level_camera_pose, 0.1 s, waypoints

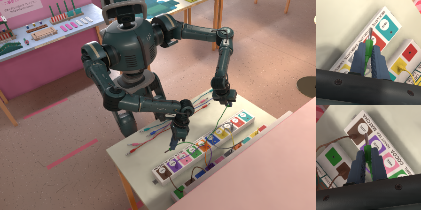R -19 950 727, -33 92 -22, -14 18 97, 12. L 287 954 982, 35 91 24, 88 -22 -42, 12. Base. Camera 1119, -6 68 73, 100 9 0
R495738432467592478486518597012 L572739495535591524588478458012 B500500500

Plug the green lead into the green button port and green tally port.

R497732423479596480495519598000 L562733483529595514592477469000
